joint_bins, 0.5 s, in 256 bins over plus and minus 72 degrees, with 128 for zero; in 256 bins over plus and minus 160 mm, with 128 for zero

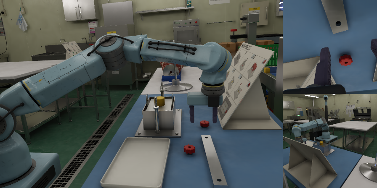R joints 50 66 -64 63 31 98 48, 234 -633 70, 7 0 -100, 5 100 0, 57. Torso joints 482. Camera -492 -551 364, 95 19 -27, 17 -98 -8

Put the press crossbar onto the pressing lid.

132 132 128 120 123 128 124 203 128
